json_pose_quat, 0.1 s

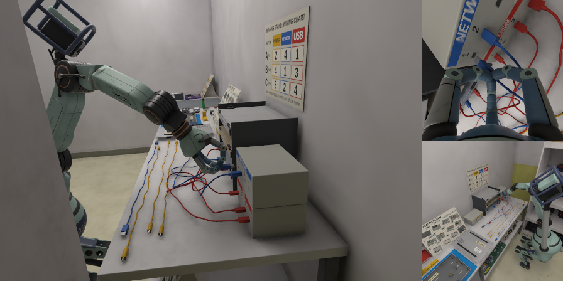R 614 -266 130, 62 0 -79, -79 0 -62, 1, tips 0 -9 131, 9 2 134, -8 2 134. Base. Camera 536 -974 448, 8 95 -31, 99 -10 -6
{"arm": {"position": [0.614, -0.266, 0.130], "rotation": [0.232, -0.669, 0.667, -0.231], "gripper": 0.001, "thumb": [0.000, -0.009, 0.131], "index": [0.009, 0.002, 0.134], "middle": [-0.008, 0.002, 0.134]}, "base": [0.000, 0.000, 0.000]}

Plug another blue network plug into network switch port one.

{"arm": {"position": [0.620, -0.268, 0.130], "gripper": 0.000, "thumb": [0.000, -0.007, 0.130], "index": [-0.001, -0.001, 0.128], "middle": [0.002, -0.001, 0.127]}}
